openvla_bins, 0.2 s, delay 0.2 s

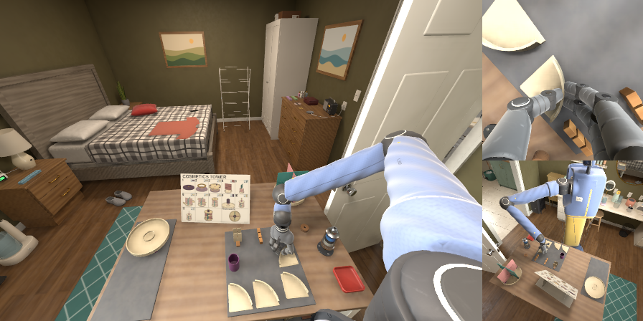R 207 461 883, 11 85 51, -81 -22 54, 0, tips 0 -9 176, 15 10 178, -15 10 178. Head -26 34. Camera 914, -2 -83 -56

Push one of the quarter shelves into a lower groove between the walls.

136 111 126 127 106 114 0 128 128 128 128 128 128 128 128 128 128 128
